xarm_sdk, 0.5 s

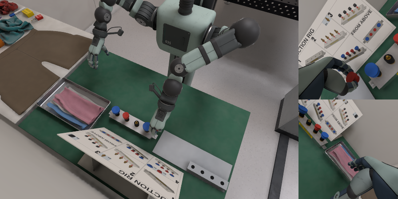R 430 -247 176, -1 0 -100, 100 1 -1, 81, tips 12 -11 103, 18 88 105, 4 90 105, -11 90 102. L 576 142 116, 0 1 -100, -100 -5 0, 18, tips 12 -24 104, 20 -54 105, 5 -55 105, -9 -36 47. Base. Camera 832 267 802, -45 -27 -85, -51 86 -1
right.set_servo_cartesian([430.3, -246.8, 175.9, -179.4, -0.2, 90.7])
right.set_gripper_position(850)
right.move_thumb(12.2, -10.6, 102.9)
right.move_index(17.8, 88.1, 104.6)
right.move_middle(3.6, 89.7, 105.2)
right.move_ring(-10.7, 90.2, 102.2)
left.set_servo_cartesian([575.8, 141.7, 116.4, -179.9, 0.4, -87.3])
left.set_gripper_position(195)
left.move_thumb(12.1, -23.6, 103.7)
left.move_index(19.6, -54.4, 104.8)
left.move_middle(5.2, -54.9, 104.6)
left.move_ring(-8.5, -35.8, 46.5)
base.move(0.0, 0.0, 0.0)

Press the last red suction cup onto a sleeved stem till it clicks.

right.set_servo_cartesian([430.2, -247.4, 176.0, -179.4, -0.2, 90.7])
right.move_thumb(12.2, -10.7, 102.9)
right.move_index(17.9, 89.4, 103.8)
right.move_middle(3.8, 89.3, 104.9)
right.move_ring(-10.6, 90.1, 102.3)
left.set_servo_cartesian([580.1, 64.1, 114.7, -179.9, 0.1, -88.5])
left.set_gripper_position(38)
left.move_thumb(13.0, -35.2, 100.6)
left.move_index(19.0, -48.4, 103.1)
left.move_middle(5.4, -50.9, 102.6)
base.move(-0.1, -0.3, 0.0)
